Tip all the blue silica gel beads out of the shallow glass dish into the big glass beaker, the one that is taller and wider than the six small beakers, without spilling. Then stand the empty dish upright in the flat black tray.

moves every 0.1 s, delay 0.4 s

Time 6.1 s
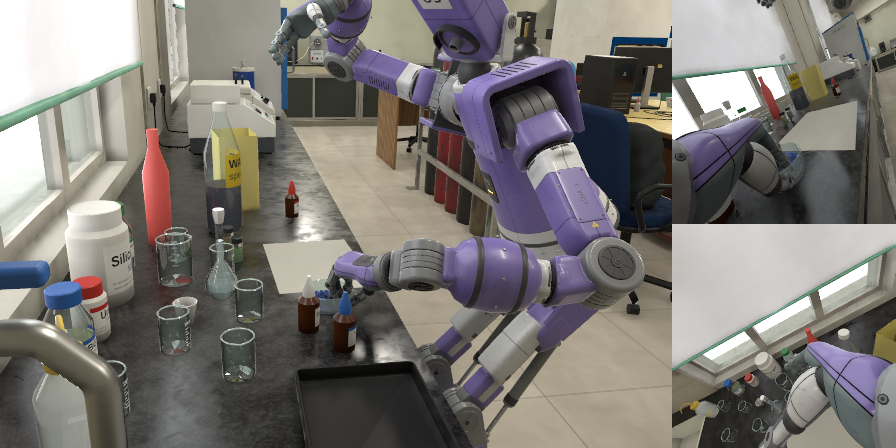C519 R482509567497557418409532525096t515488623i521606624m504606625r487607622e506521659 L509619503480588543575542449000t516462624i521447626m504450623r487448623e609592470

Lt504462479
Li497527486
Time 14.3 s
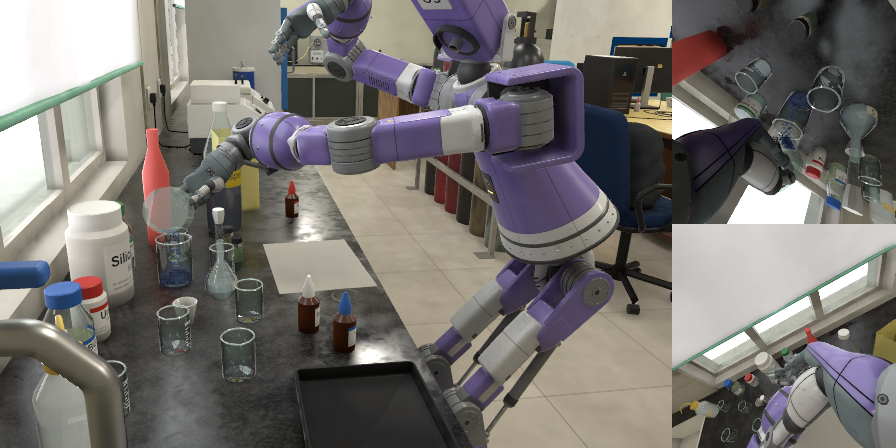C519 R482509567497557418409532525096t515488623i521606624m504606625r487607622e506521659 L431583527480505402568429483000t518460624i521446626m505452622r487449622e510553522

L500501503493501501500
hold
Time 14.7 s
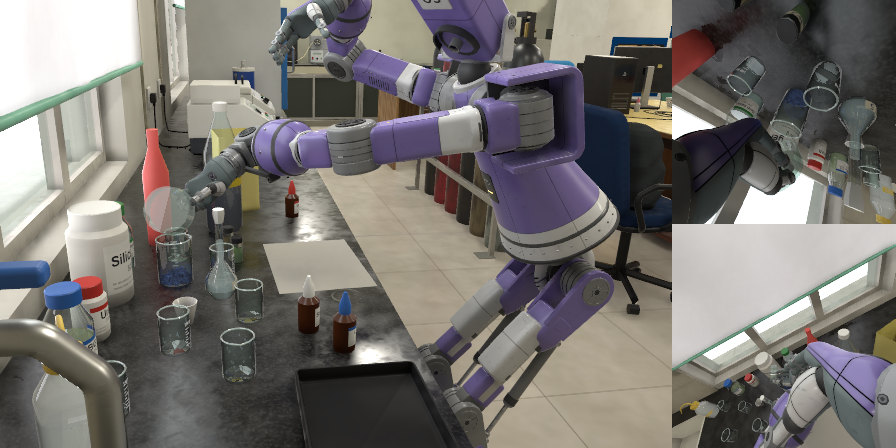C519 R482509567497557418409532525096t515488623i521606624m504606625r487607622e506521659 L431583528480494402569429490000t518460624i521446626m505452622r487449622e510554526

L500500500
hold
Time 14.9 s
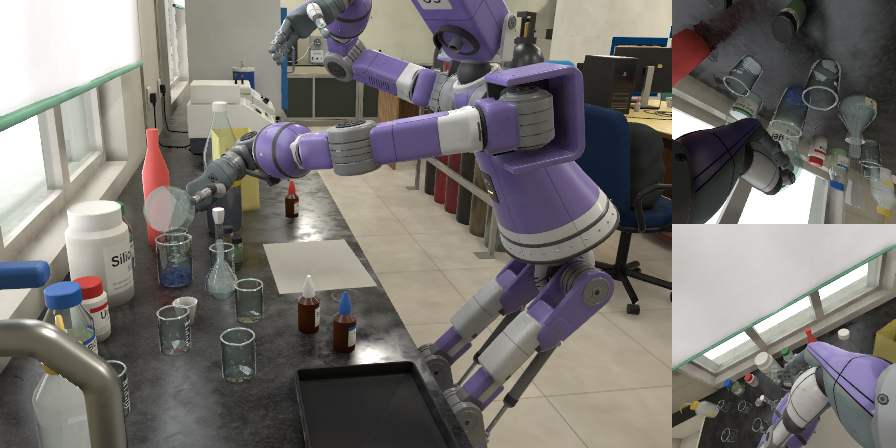C519 R482509567497557418409532525096t515488623i521606624m504606625r487607622e506521659 L431583528479490403570429492000t518460624i521446626m505452622r487449622e510555527

hold
hold
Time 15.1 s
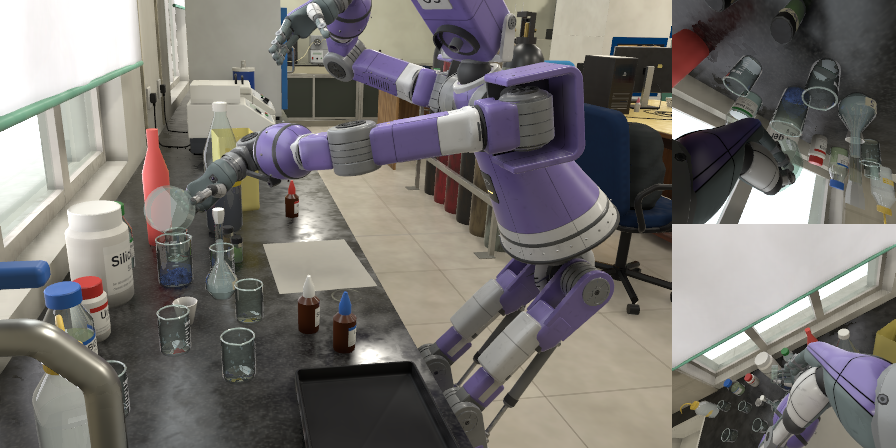C519 R482509567497557418409532525096t515488623i521606624m504606625r487607622e506521659 L432584528479490403570429492000t518460624i521446626m505452622r487449622e510555527

hold
hold
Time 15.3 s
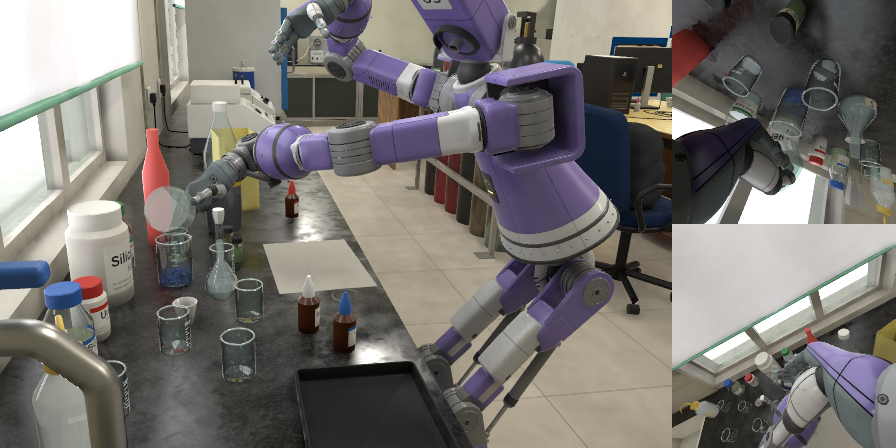C519 R482509567497557418409532525096t515488623i521606624m504606625r487607622e506521659 L431583528479490403570429492000t518460624i521446626m505452622r487449622e510555527

hold
L500495495505500499500
L499489490510499498500
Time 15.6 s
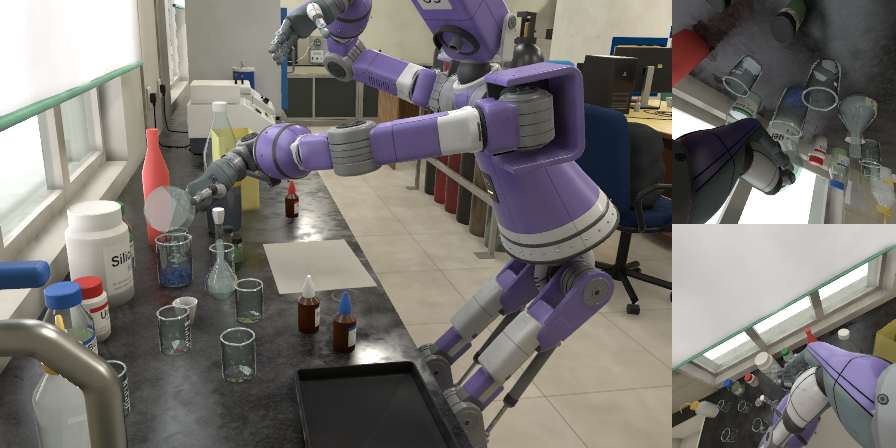C519 R482509567497557418409532525096t515488623i521606624m504606625r487607622e506521659 L431583528479490403570429492000t518460624i521446626m505452622r487449622e510555527

L499482484514499498500
L499479483517499498500
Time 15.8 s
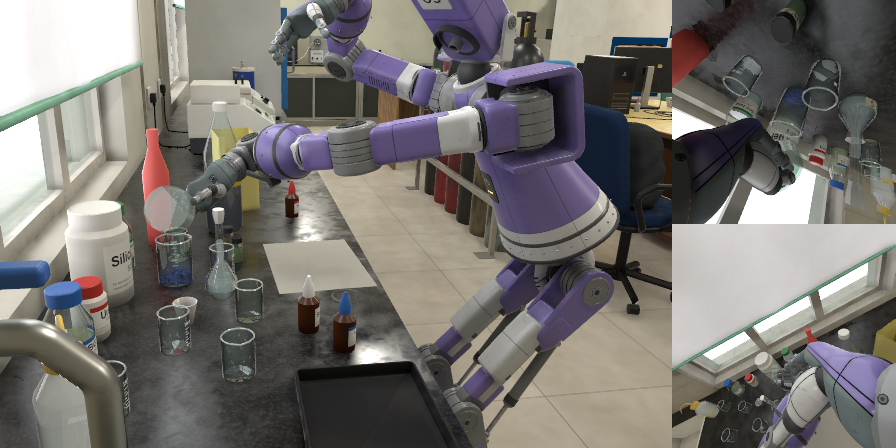C519 R482509567497557418409532525096t515488623i521606624m504606625r487607622e506521659 L431583528479490403570429492000t518460624i521446626m505452622r487449622e510555527

L499478481519498499500
L500480480519498500500
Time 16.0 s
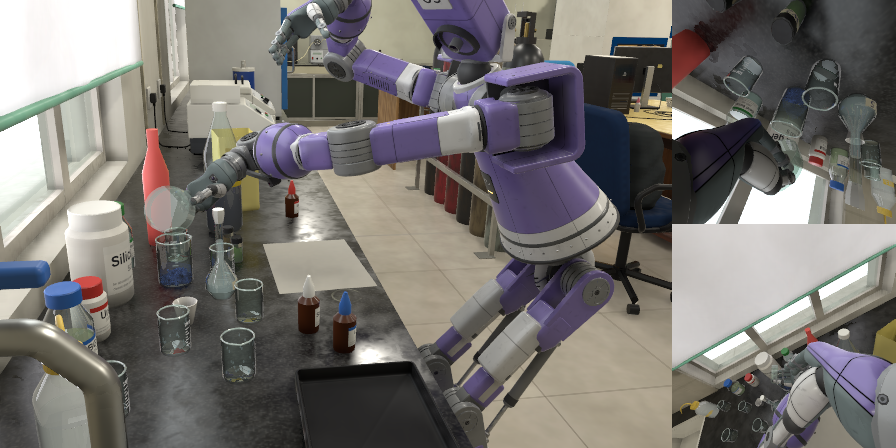C519 R482509567497557418409532525096t515488623i521606624m504606625r487607622e506521659 L431582527479495402569429489000t518460624i521446626m505452622r487449622e510553523

L505484478518496501500e505489468
L509487477517494503500
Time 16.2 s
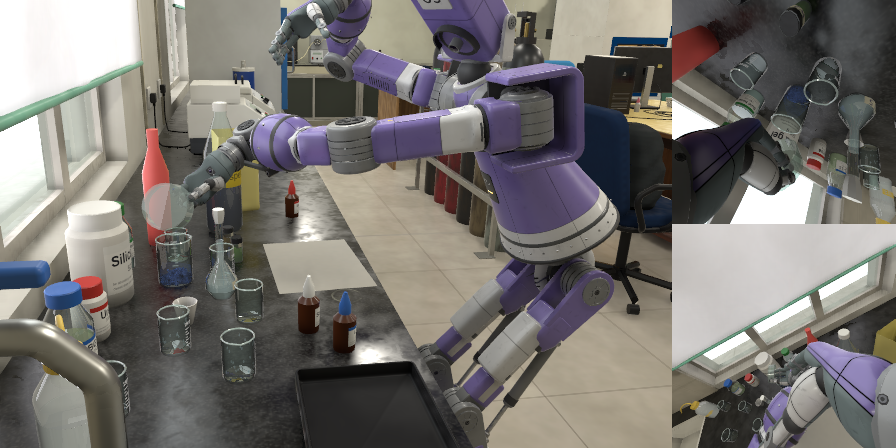C519 R482509567497557418409532525096t515488623i521606624m504606625r487607622e506521659 L431580525480503402569429484000t518460624i521446626m505452622r487449622e510552520

L514493476515493506500
L518499476514491508500
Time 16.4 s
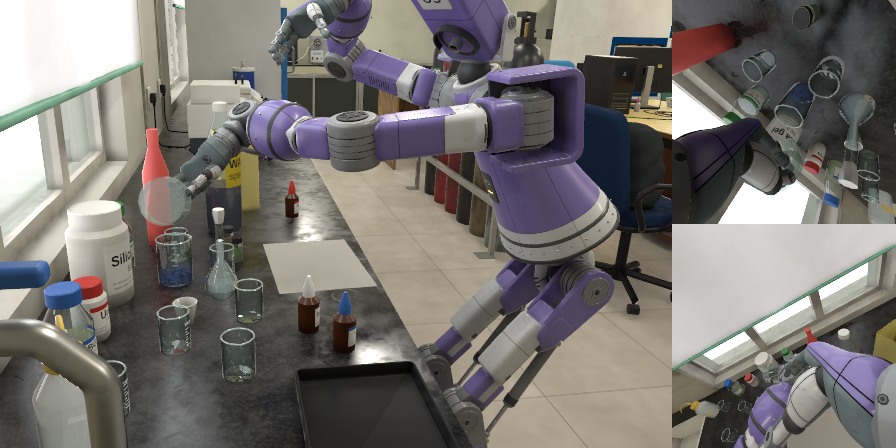C519 R482509567497557418409532525096t515488623i521606624m504606625r487607622e506521659 L431575520482521404568432472000t518460624i521446626m505452622r487449622e510548511

L520501476513490509500
L522502476513489509500
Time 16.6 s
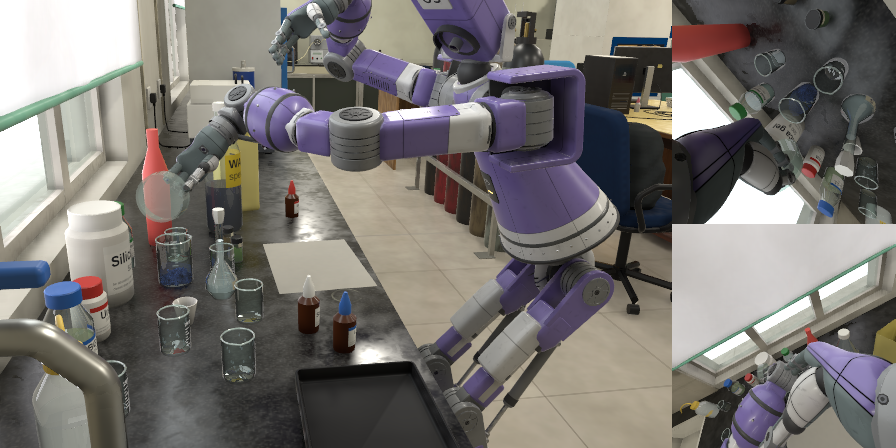C519 R482509567497557418409532525096t515488623i521606624m504606625r487607622e506521659 L433572515484533407570437466000t518460624i521446626m505452622r487449622e512546504

L523503475513489509500
L523504474512489509500
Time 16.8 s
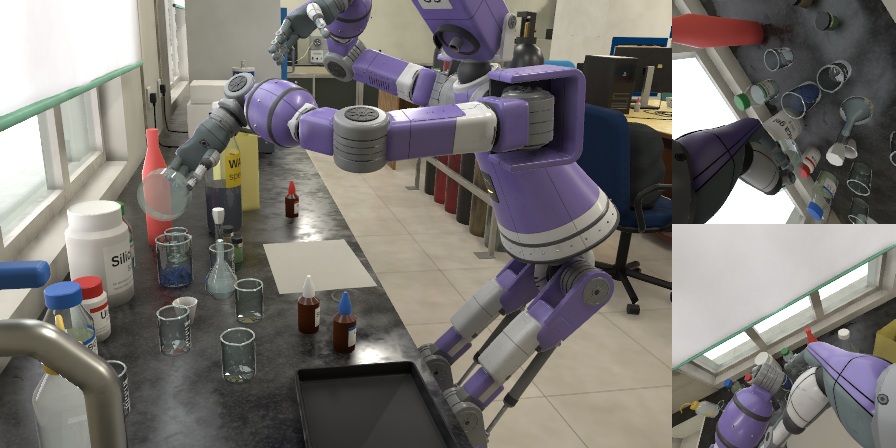C519 R482509567497557418409532525096t515488623i521606624m504606625r487607622e506521659 L435571512486541410573443463000t518460624i521446626m505452622r487449622e513546499

L524505473512489509500
L525506473512489509500
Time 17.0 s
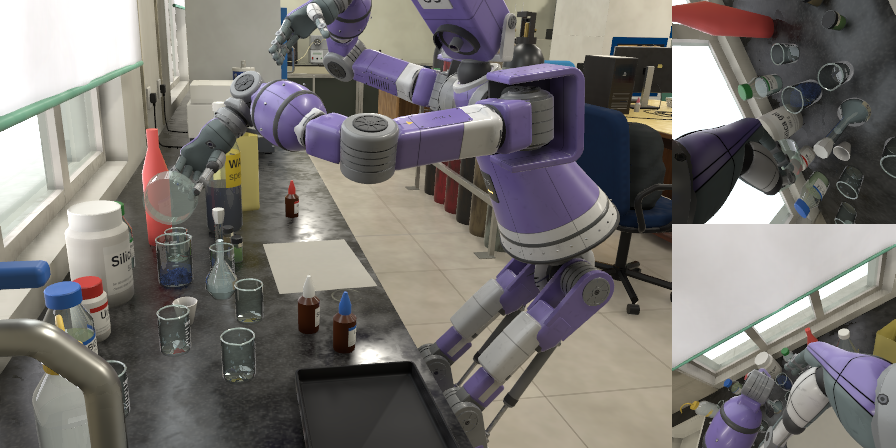C519 R482509567497557418409532525096t515488623i521606624m504606625r487607622e506521659 L439572507490549413579451463000t518460624i521446626m505452622r487449622e516549492

L527508471512489509500
L529509469513489509500e536509467
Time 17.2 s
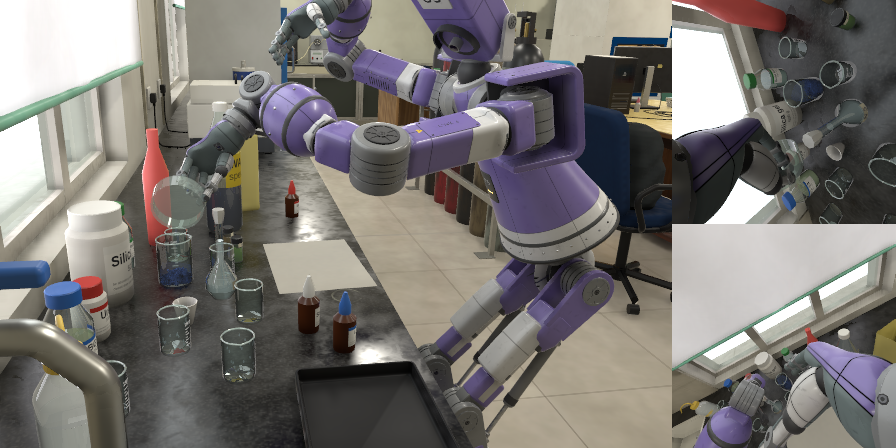C519 R482509567497557418409532525096t515488623i521606624m504606625r487607622e506521659 L446573500494558419587463466000t518460624i521446626m505452622r487449622e523553481

L529510468513489509500e539506468
L530510467512489509500
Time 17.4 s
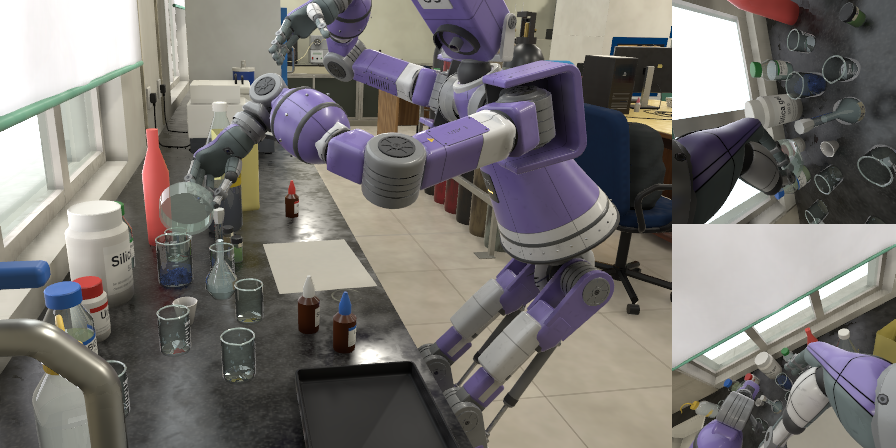C519 R482509567497557418409532525096t515488623i521606624m504606625r487607622e506521659 L451574494496565424591472471000t518460624i521446626m505452622r487449622e529556474

L532511466512489509500
L533512465513489509500
